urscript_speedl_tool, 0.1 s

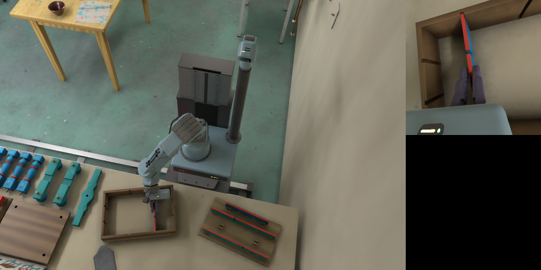R -200 1507 549, 8 70 -71, -99 0 -11, 9. Base. Camera 1554, 1 85 53, 100 -1 0

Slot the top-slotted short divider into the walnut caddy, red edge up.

speedl(in_tool([0.000, 0.000, 0.000, 0.00, 0.00, 0.00]), a=5)
rq_move(177)
set_base([0.000, 0.000, 0.00])
